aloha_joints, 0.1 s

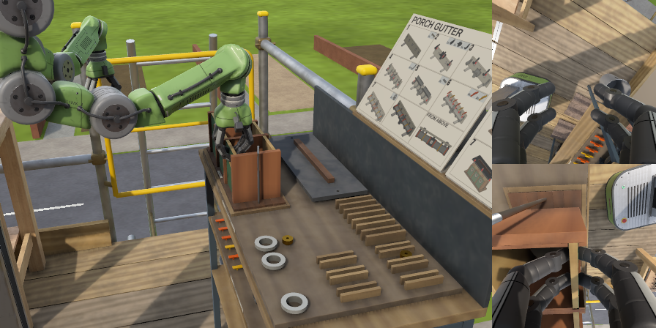R joints -4 -7 61 54 140 134 -30, 525 -125 153, 3 16 -99, -97 23 1, 2, tips 19 -9 145, 18 9 146, -18 9 145, -18 -9 146. L joints 55 -5 55 58 128 138 -93, 330 561 133, 0 0 -100, 97 26 0, 46, tips 18 31 146, 18 -31 147, -18 -31 147, -18 31 147. Torso joints 848. Base. Camera 42 -1216 685, 39 82 -43, 90 -44 -2
[0.966, -0.092, 0.966, 1.010, 2.227, 2.405, -1.616, 0.37, 0.018, 0.031, 0.146, 0.018, -0.031, 0.147, -0.018, -0.031, 0.147, -0.018, 0.031, 0.147, -0.065, -0.125, 1.073, 0.946, 2.444, 2.342, -0.526, 0.02, 0.019, -0.009, 0.145, 0.018, 0.009, 0.146, -0.018, 0.009, 0.145, -0.018, -0.009, 0.146, 0.848, 0.000, 0.000, 0.000]

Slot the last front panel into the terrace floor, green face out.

[0.966, -0.092, 0.967, 1.010, 2.227, 2.406, -1.616, 0.37, 0.018, 0.031, 0.146, 0.018, -0.031, 0.147, -0.018, -0.031, 0.147, -0.018, 0.031, 0.147, -0.065, -0.122, 1.077, 0.941, 2.438, 2.349, -0.530, 0.02, 0.019, -0.010, 0.145, 0.018, 0.009, 0.146, -0.018, 0.009, 0.145, -0.018, -0.008, 0.145, 0.847, 0.000, 0.000, 0.000]
